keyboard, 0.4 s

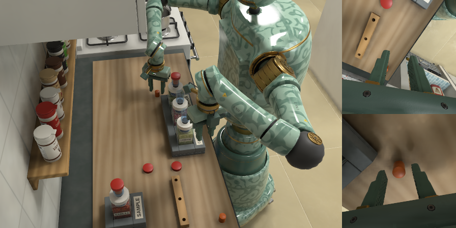R -62 991 1123, 0 100 0, -95 0 32, 42. L 104 797 695, 0 100 0, 90 0 44, 32. Base. Camera 1037, 0 71 70, 100 0 0

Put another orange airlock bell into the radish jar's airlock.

R> a1 f2
